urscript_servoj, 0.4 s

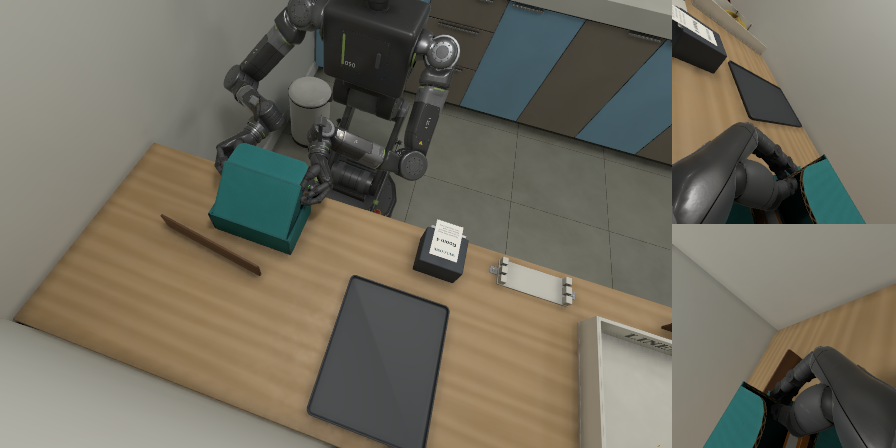R joints 37 36 -42 117 -19 -71 154, 593 -195 975, 89 44 -13, 42 -90 -11, 0, tips 15 36 124, 24 50 126, 6 52 125, -10 43 56, -22 42 50. L joints 49 8 -63 102 -36 -98 160, 577 24 974, 95 -29 -13, -27 -95 12, 0, tips 16 -37 124, 24 -52 126, 6 -53 125, -10 -43 56, -22 -42 50. Torso joints 247. Base. Camera 1041 267 1772, -47 -14 -87, -39 92 7
servoj([0.6434, 0.6348, -0.7401, 2.0439, -0.3363, -1.2428, 2.6888]) # right
rq_move(255) # right
set_thumb([0.015, 0.036, 0.124]) # right
set_index([0.024, 0.050, 0.126]) # right
set_middle([0.006, 0.052, 0.125]) # right
set_ring([-0.010, 0.043, 0.056]) # right
set_little([-0.022, 0.042, 0.050]) # right
servoj([0.8599, 0.1426, -1.1023, 1.7865, -0.6233, -1.7113, 2.7969]) # left
rq_move(254) # left
set_thumb([0.016, -0.037, 0.124]) # left
set_index([0.024, -0.052, 0.126]) # left
set_middle([0.006, -0.053, 0.125]) # left
set_ring([-0.010, -0.043, 0.056]) # left
set_little([-0.022, -0.042, 0.050]) # left
set_torso([0.247])
set_base([0.000, 0.000, 0.0000])

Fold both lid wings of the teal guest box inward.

servoj([0.6223, 0.6197, -0.7174, 2.0471, -0.3291, -1.2341, 2.6577]) # right
rq_move(244) # right
set_thumb([0.015, 0.034, 0.124]) # right
set_index([0.024, 0.053, 0.127]) # right
set_middle([0.006, 0.054, 0.125]) # right
set_ring([-0.010, 0.044, 0.056]) # right
set_little([-0.021, 0.041, 0.051]) # right
servoj([0.8557, 0.1426, -1.1056, 1.7927, -0.6170, -1.7097, 2.7895]) # left
rq_move(248) # left
set_thumb([0.016, -0.035, 0.124]) # left
set_index([0.024, -0.055, 0.126]) # left
set_middle([0.006, -0.055, 0.125]) # left
set_little([-0.021, -0.042, 0.050]) # left
set_base([0.000, 0.000, 0.0002])
